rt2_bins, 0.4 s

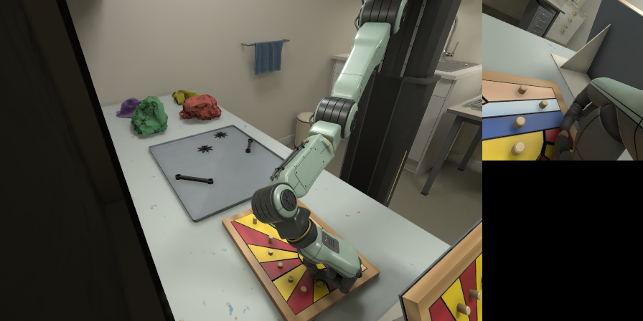R 590 359 22, -4 8 -100, -69 71 9, 2, tips 22 40 128, 24 69 131, 8 54 76, -13 51 68. Base. Camera 940 547 566, -44 -73 -53, -85 52 -2

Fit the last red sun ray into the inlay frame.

0 128 128 132 128 128 128 230 128 122 128 127 135 128 128 127 132 128 126 133 128 128 128
